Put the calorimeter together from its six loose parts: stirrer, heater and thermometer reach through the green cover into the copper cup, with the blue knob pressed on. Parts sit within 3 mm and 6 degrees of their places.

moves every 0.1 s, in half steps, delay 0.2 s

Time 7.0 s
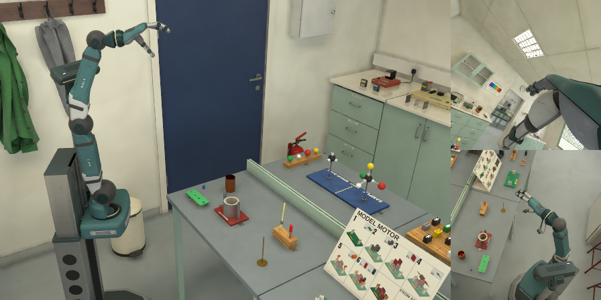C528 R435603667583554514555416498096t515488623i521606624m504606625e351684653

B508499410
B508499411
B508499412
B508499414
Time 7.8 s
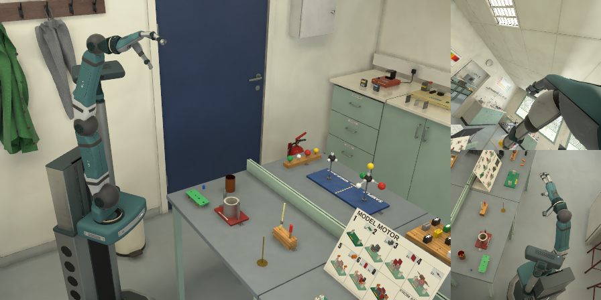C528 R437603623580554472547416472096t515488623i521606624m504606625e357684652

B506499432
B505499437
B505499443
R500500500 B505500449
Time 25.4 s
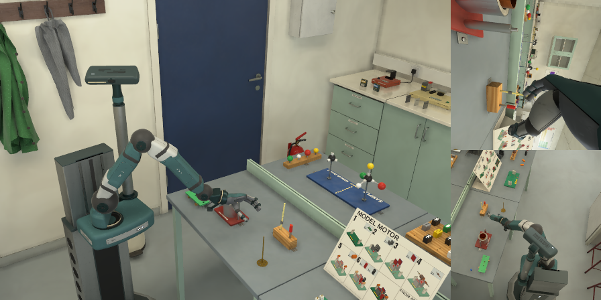C528 R531787639570551450566481573068t515505624i524588625m506588625e415697641

R512518400449508473500
R508522409454510475500
R504526432466508483500
R502526457479506488500
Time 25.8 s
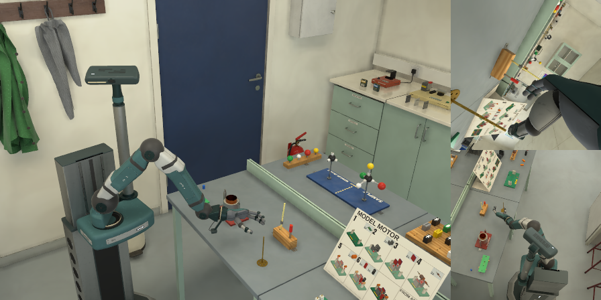C528 R534788618574515435566494575068t515505624i524588625m506588625e425704635

R501516478489504495500
R500508491
hold
hold
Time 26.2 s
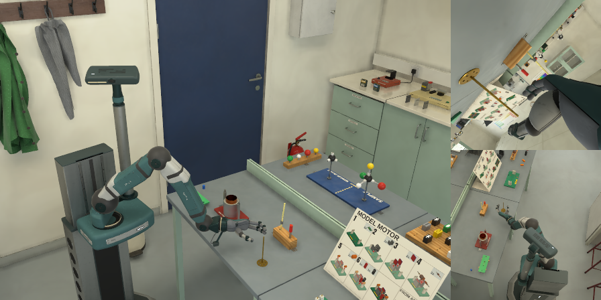C528 R535792611572500431569500572068t515505624i524588625m506588625e432711631

hold
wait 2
R512500488500502500500t500512500i500488500m500488500
R525502478
R528502475500504500500t500512500i500488500m500488500
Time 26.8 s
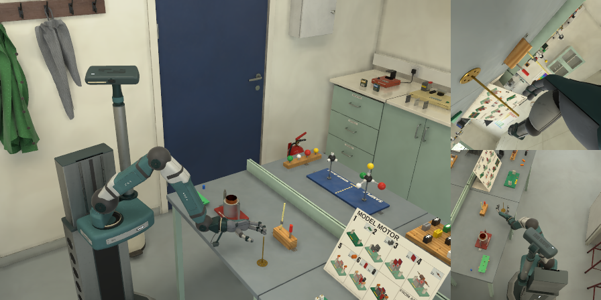C528 R535792610572500431569500572068t515506624i524588625m506588625e433711631

R522502479t500510500i500488500m500488500
Rt500509500i500488500m500488500
Rt500509500i500494500m500495500
R500500500t500503500i500496500m500496500
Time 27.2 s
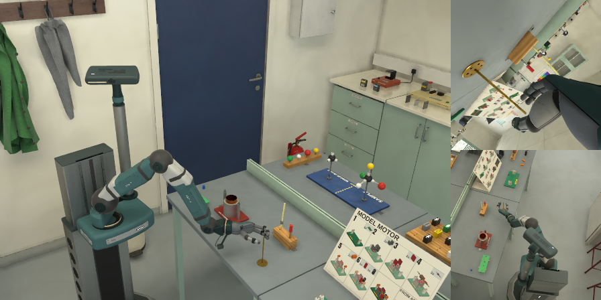C528 R540792605571500429571500571036t515520624i524571626m506572625e434714629

R500498500t500503500
Rt500501499i499497499m500498499
Rt500503500i500499500m500499500
Rt500504499i500498499m500498499
Rt501508498i500497499m500496499
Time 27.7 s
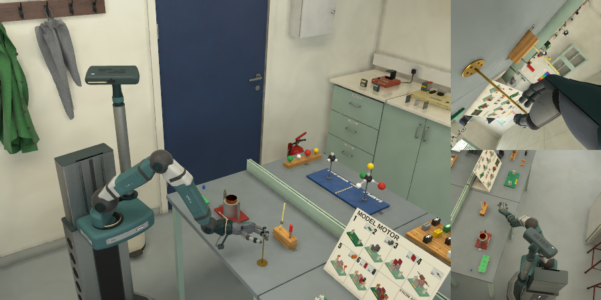C528 R540792605571500429571500571023t515527624i524565625m506565625e435714629

Rt500500501i500501500m500501500
Rt500498501m500502501
hold
Rt500505500i500496500m500496500
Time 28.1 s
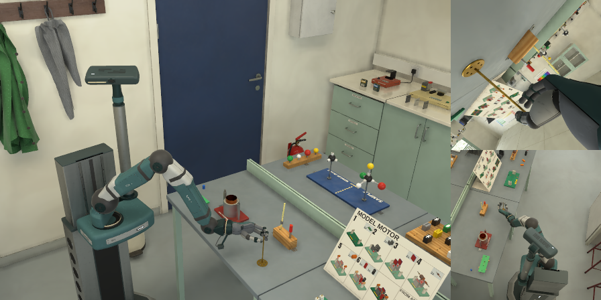C528 R540792605571500429571500571018t516531624i524564625m506564625e435714629

Ri500496500m500495500
Ri500496500m500495500
Rt500505500i500496500m500495500
Ri500496500m500495500
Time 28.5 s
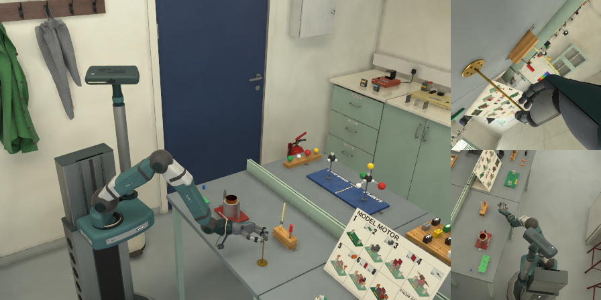C528 R540792605571500429571500571013t516533624i524562625m506561625e435714629

Rt500504500i500496500m500495500
Rt500504500i500495500m500495500
Rt499505500i500495500m500495500
Rt499500500i500495500m500500499
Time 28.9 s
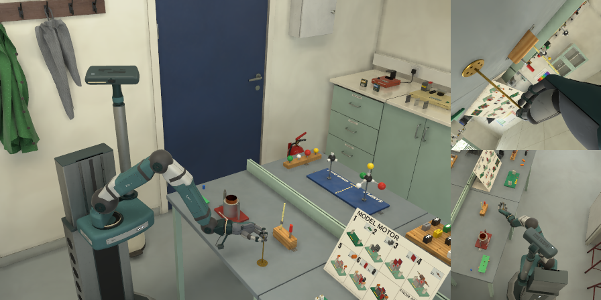C528 R540792605571500429571500571004t516537625i524557625m506556626e435714629

Rt500503499i499499500m500498499
Rt501507497i499498499m500496498
Ri499499499
R498498499i500498499
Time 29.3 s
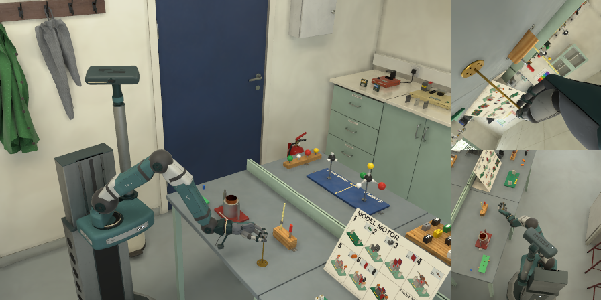C528 R540792605571500429571500571002t515537625i524554626m507555625e435714629

R500486500
R500472500t500506499
R500468500
R498472499
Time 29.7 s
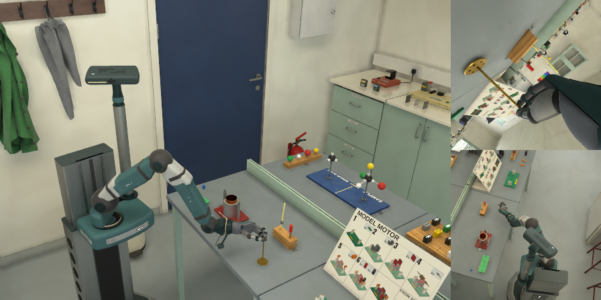C528 R540791605571500429571500571001t516538624i524555626m507554626e434713629

R501484498
hold
hold
hold
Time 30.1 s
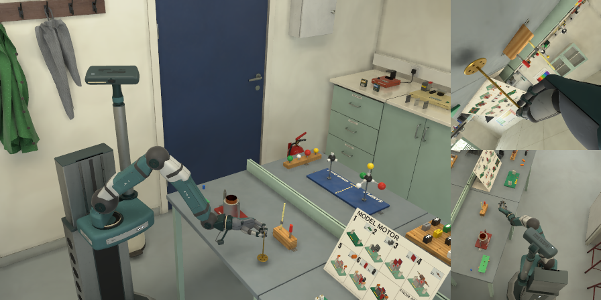C528 R540786605571500429571500571001t516538625i524555626m507554626e431710629

hold
hold
hold
R498488505
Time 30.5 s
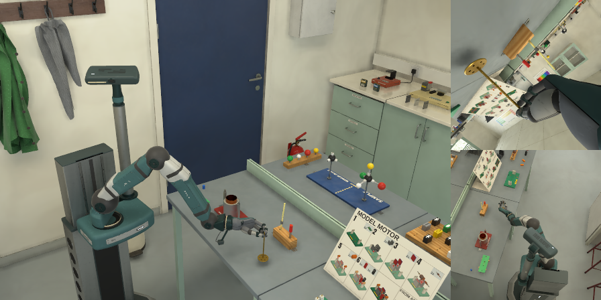C528 R540786605571500429571500571001t516538625i524555626m507554626e431710629

R497474512500498500500
R497454523500496500500
R497442531500494500500
R493430545500492500500
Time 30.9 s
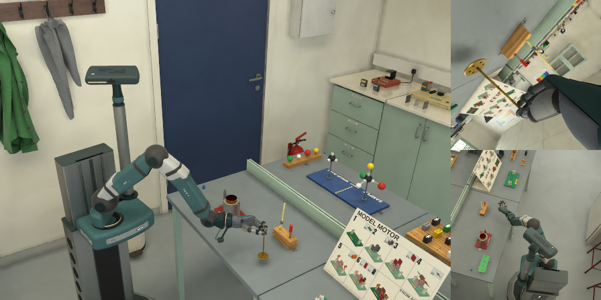C528 R540783607571500430570500571001t516538625i524555626m507554626e430709630

R492424558498490499500
R488424571498488499500
R486434581500486500500
R482446590500484500500
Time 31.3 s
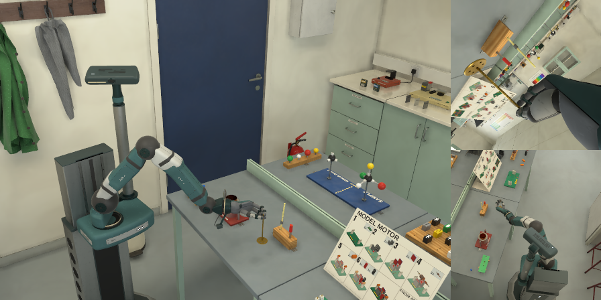C528 R539768617575499434566501575001t516538625i524555626m507554626e421701634

R476458597500484500500
R471468599498482499500
R468478602498482499500
R465490603498480499500
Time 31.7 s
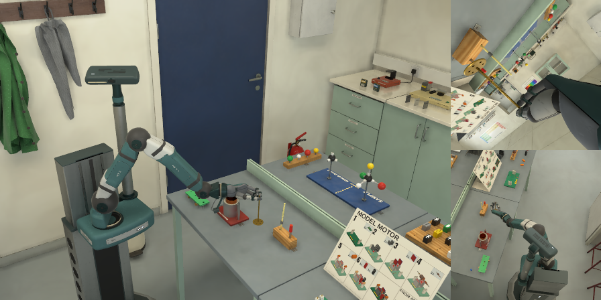C528 R535758636582499443557501582001t516538625i524555626m507554626e412694639

R461496601500480500500
R457500601500480500500
R453498600498480499500
R450500598498480499500
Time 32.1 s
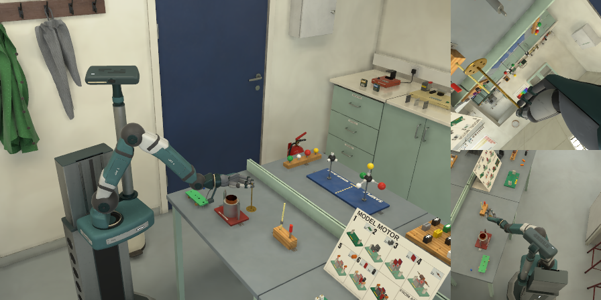C528 R527756656589499454546501589001t516538625i524555626m507554626e405691644

R447502595498480499500
R444506591498480499500
R444510587498480499500
R447516575498482499500
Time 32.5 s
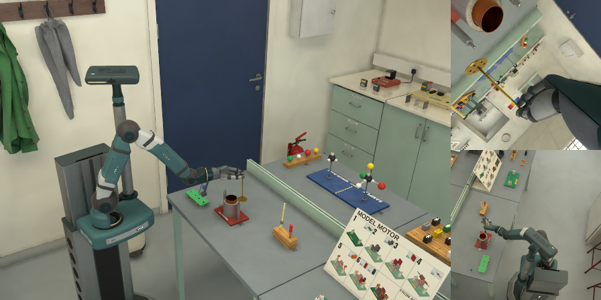C528 R517756676594498467533502594001t516538625i524555626m507554626e400689647

R455520561500486500500
R469524539500490500500
R483524523
R493516510
